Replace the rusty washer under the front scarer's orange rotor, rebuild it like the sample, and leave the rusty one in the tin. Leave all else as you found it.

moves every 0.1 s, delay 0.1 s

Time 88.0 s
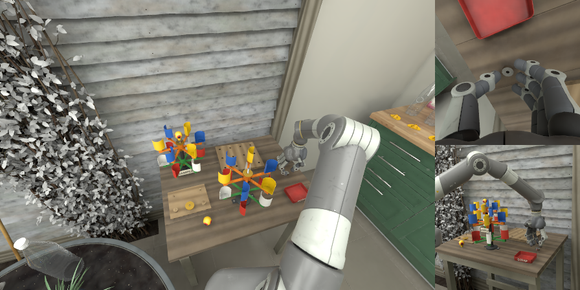C543 R600694413500600500400500506032t500473676i530522677m500529678r470522677e579574332

R498441499500501500500i500513501m500508500r500513501
R493437497500502500500
R488438493499503500500i500504500r500504500
R480441488499504500500i500502500r500502500
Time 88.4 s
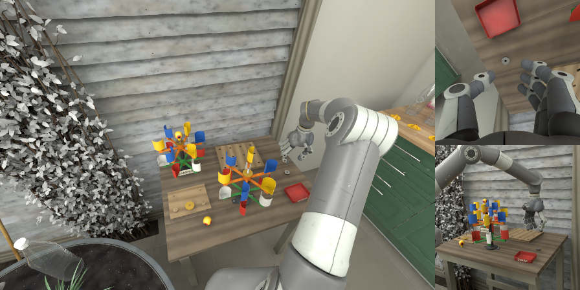C543 R598668412500600501400500508053t500461676i530536678m500538679r470536678e575562325

R472445484499504501500
R464452479499505501500i500501500r500501500
R458459476499506500500
R453467472499506500500
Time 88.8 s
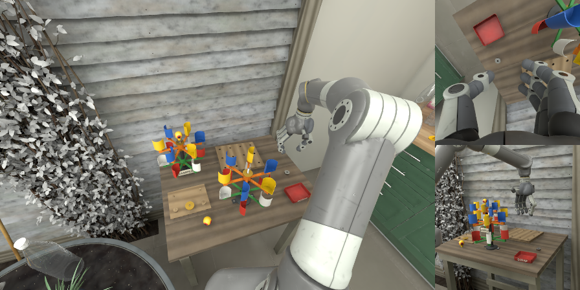C543 R585645404500600501401500516054t500460676i530537678m500538679r470537678e566547313

R449474470499506500500
R447483468499506501500
R445490468499507501500
R444497468499507500500
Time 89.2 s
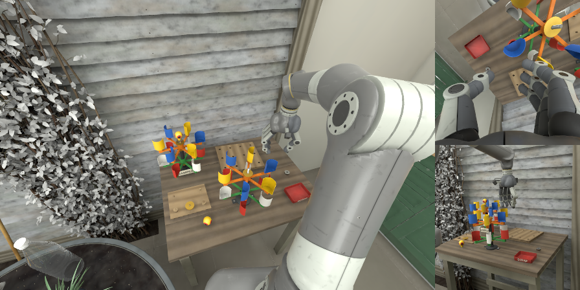C543 R562634391500600501403500525054t500460676i530537678m500538679r470537678e553535299

R445503467499507500500
R452509471499506501500
R461514476499506501500
R474518484499505501500
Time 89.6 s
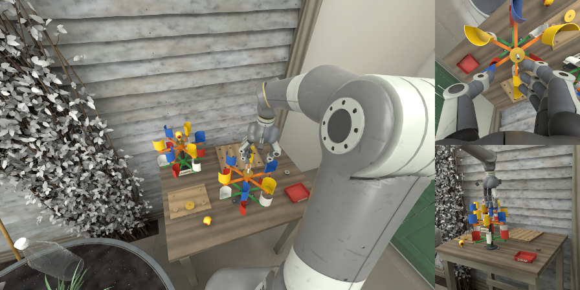C543 R540637377501600500406500535054t500460676i530537678m500538679r470537678e544529287

R485521492500504501500
R494528497
R499532499
R500527500
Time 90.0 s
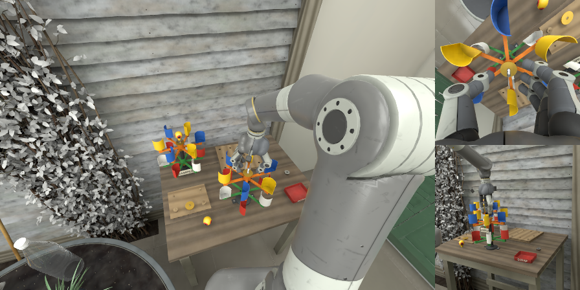C543 R534648374500600500408500539054t500460676i530537678m500538679r470537678e542530287

R500519500
R500510500
hold
hold
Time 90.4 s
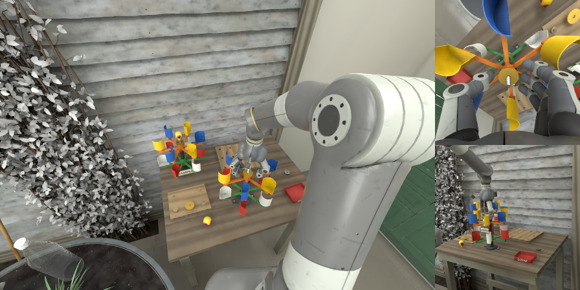C543 R533655374500600500408500539054t500460676i530537678m500538679r470537678e544531292

hold
hold
R501501500t500504500i500496500m500495500r500496500
Rt500512500i500488500m500487500r500488500
R500501500t500512500m500487500r500488500
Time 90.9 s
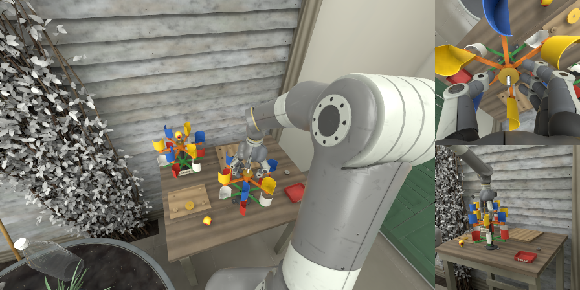C543 R533655374500600500408500539054t500460676i530537678m500538679r470537678e544531292

Rt500512500i500488500m500496500r500488500
Rt500500499i500501500m500497499r500501500
Rt500504498i500502499m500495498r500502499
Rt500507497i500501499m500491497r500501499
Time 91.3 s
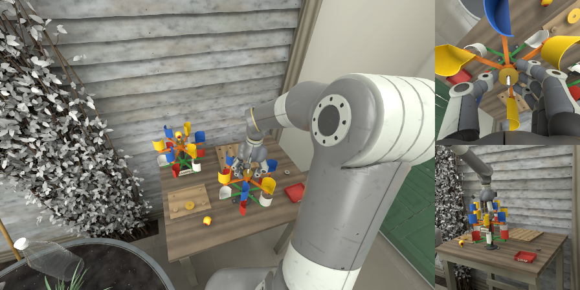C543 R534655374500600500408500539040t500470677i530525678m500533679r470524678e544531292

R500499500t500510497i500497499m500491497r500498499
R501492500t500511497i500496499m500489497r500496499
R500484500
R500478500i500497500m500487498r500497500
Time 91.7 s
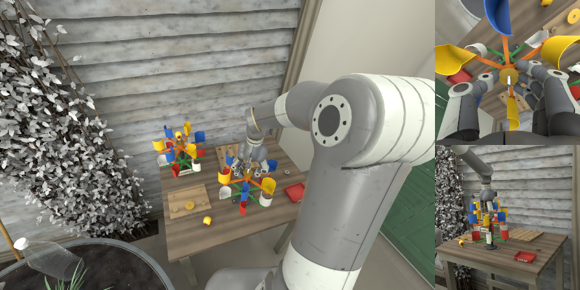C543 R534654374500600500408500539038t500471675i530525677m500532679r470525677e543531291

R500474500i500498500r500498500
R501471501m500486497
R504471503
R512475508
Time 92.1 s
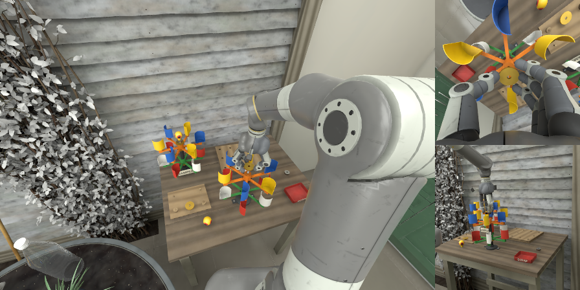C543 R534643374500600500408500539037t500472675i530522677m500533679r470522677e542529286

R521480513
R533486520
R542492526e518507521
R547499530500499500500
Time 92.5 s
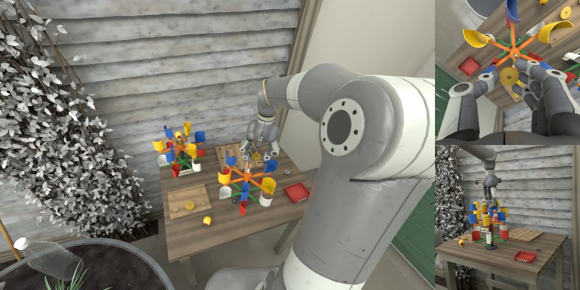C543 R543633380500600500408500539037t500472675i530522677m500533679r470522677e544530287

R550506531
R550512531
R549517530
R547524529
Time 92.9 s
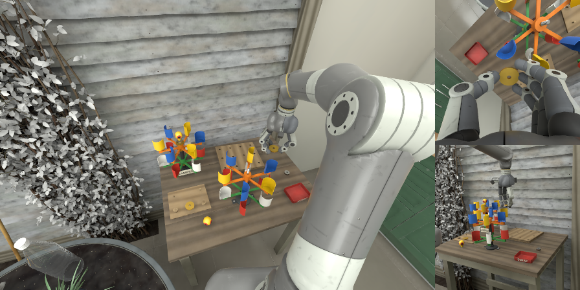C543 R562635392499600500408500538037t500472675i530522677m500533679r470522677e554536300

R544529528
R541535526
R537540523501499499500
R533545520
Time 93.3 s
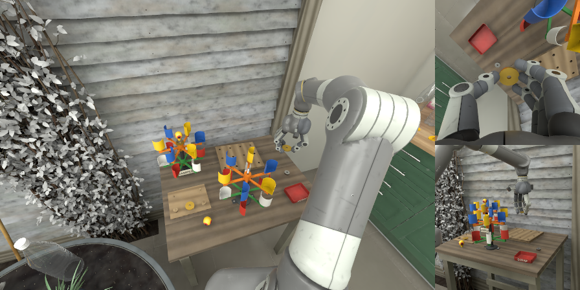C543 R585648406499600499408500538037t500472675i530522677m500533679r470522677e565548314

R528549518
R521552514
R514553510
R508547506
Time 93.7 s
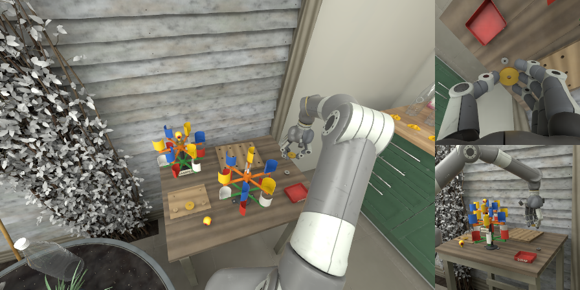C543 R598670413500600499407500538037t500472675i530522677m500533679r470522677e573562326

R503538503
R501528501
R500520500
R499510500
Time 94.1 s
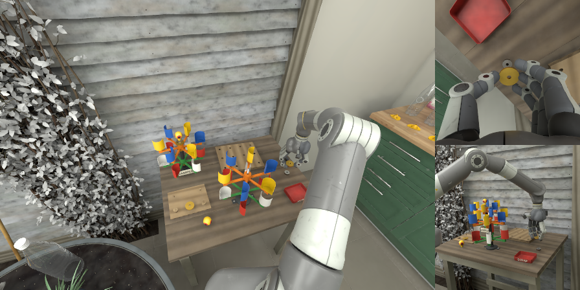C543 R601686415500600500407500538037t500472675i530522677m500533679r470522677e577571332

R499503500t500509498i500499500m500485496r500499500
hold
hold
R501506500
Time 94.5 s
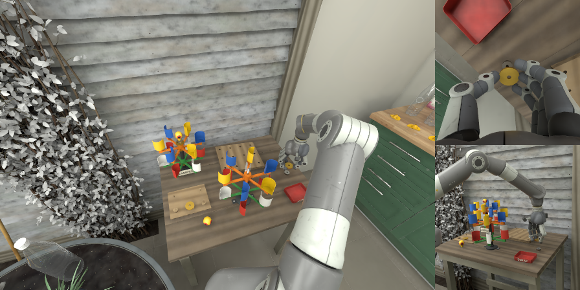C543 R601690415500600500407500538037t500472675i530522677m500532679r470522677e577572332

R501514499
R502522499
R502526499
R501523499
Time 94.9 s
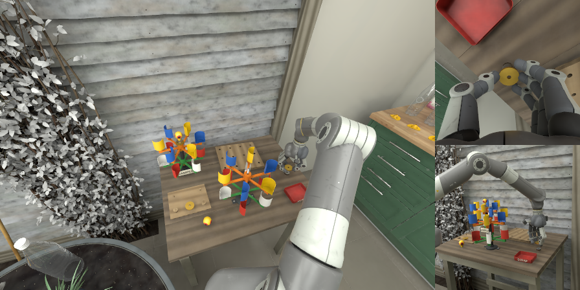C543 R601696415500600500407500538037t500472675i530521677m500532679r470521677e578575334

R500515500
R499507500
hold
hold
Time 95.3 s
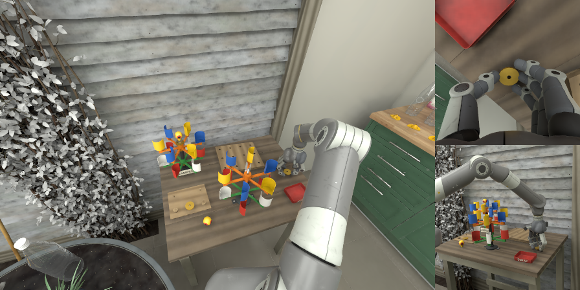C543 R601704415500600500407500538037t500472675i530521677m500532679r470521677e579579335

hold
hold
hold
R500500500500499500500t500505499m500492498
Rt500501500m500499500
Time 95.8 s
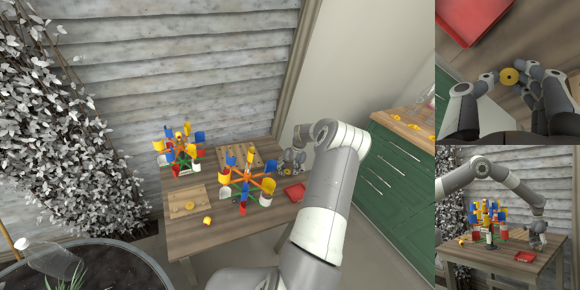C543 R601703415500600500407500538037t500472675i530521677m500532679r470521677e579579335

Rt500499500i500502500m500502500r500502500
R500498500t500497500i500503500m500503500r500503500
R500491500t500496500i500505500m500503500r500505500
R500482500t500492500i500511501m500506500r500511501
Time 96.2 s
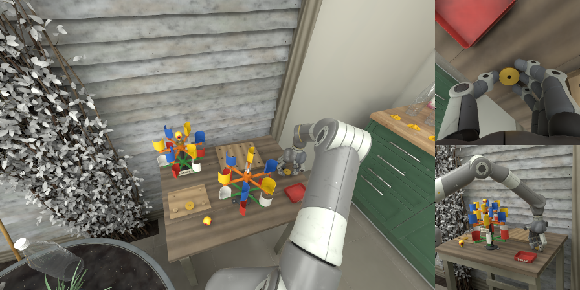C543 R601703415500600500407500537041t500470676i530523677m500535680r470523677e579579335

R500470500t500492500i500511501m500503499r500511501
R500459500i500509501m500500499r500509501
R498448499m500498499
R496441497i500503500r500503500
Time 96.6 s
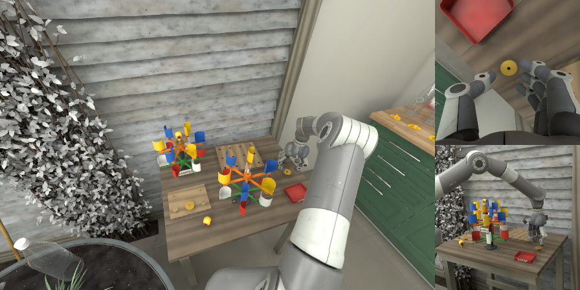C543 R601690415500600501407500537052t500463676i530533678m500538679r470533678e578572332

R490438494i500502500r500502500
R484439490
R476443485
R469448481
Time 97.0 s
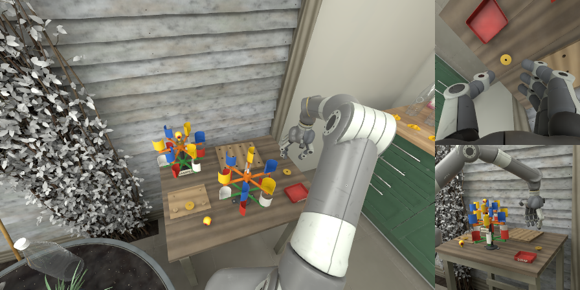C543 R597663412500600501407500537053t500461676i530536678m500537678r470536678e572558323

R462454478499501500500
R457460475
R452467471
R449474469
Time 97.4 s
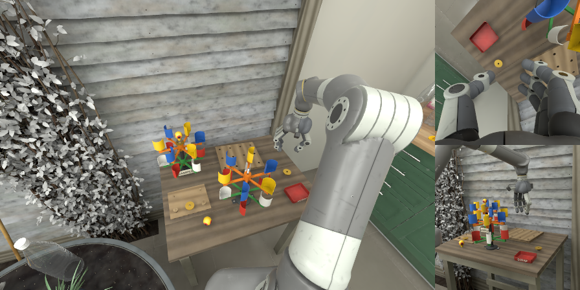C543 R581643403501600501407500537053t500461676i530536678m500537678r470536678e561543310

R447481468499501501500
R445487468
R445495467
R446503468
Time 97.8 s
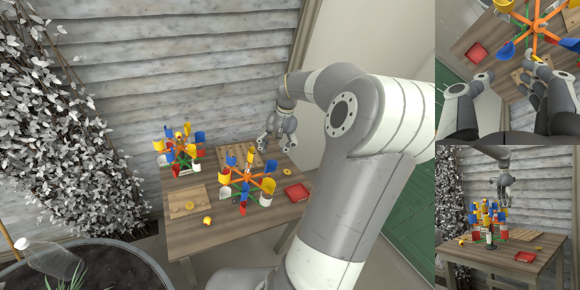C543 R558633389500600501408500538053t500461676i530536678m500537678r470536678e550533295

R452512471
R461519476499501500500
R474525485
R487529493
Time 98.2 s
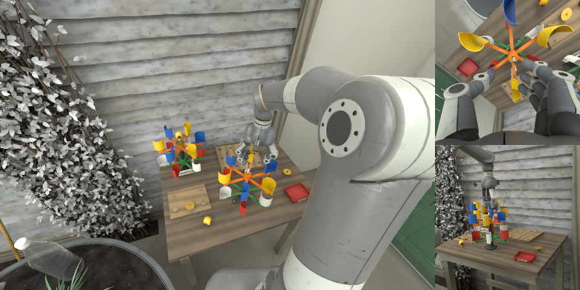C543 R537638376501600501408500539053t500461676i530536678m500537678r470536678e542529285

R496533497
R499535499
R500530500500500501500
R500520501e507505511
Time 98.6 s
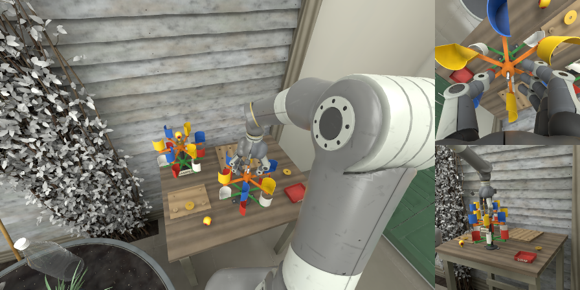C543 R533652374501600500408501539053t500461676i530536678m500537678r470536678e543531291

R501510500
hold
hold
hold
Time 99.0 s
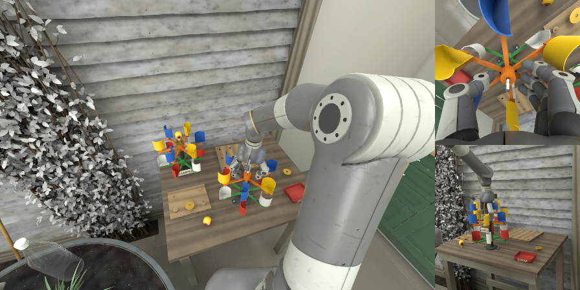C543 R533658374500600500408500539053t500461676i530536678m500537678r470536678e545532294

hold
R500501500t500508500i500492501m500491500r500492501
Rt500512500i500489501m500487500r500489501
Rt500512500i500488500m500487500r500488500
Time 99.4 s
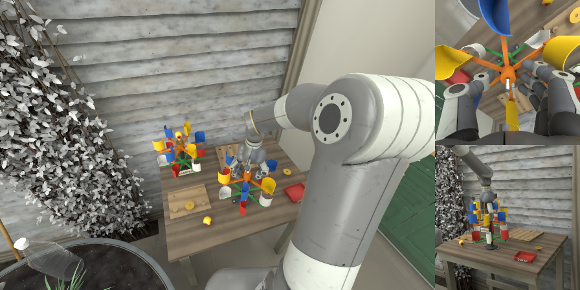C543 R533658374500600500408500539050t500462676i530535678m500536678r470535678e545532294

R500500501t500512500i500487500m500487500r500487500
Rt500502499i500498499m500498499r500498499
R500500500t500506498i500497499m500496498r500497499
Rt500512495i500496498m500493497r500496498
